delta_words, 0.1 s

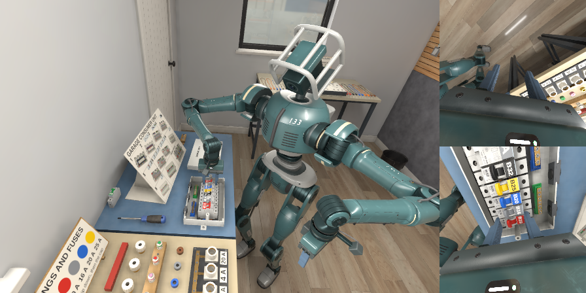R 4 773 798, 0 100 0, -100 0 2, 44. L 307 651 377, 0 100 0, -79 0 -62, 54. Base. Camera 847, 4 58 81, 100 -6 0

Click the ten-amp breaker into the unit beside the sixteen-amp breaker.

R tipaway 0 open 15 L right 0 B500500500
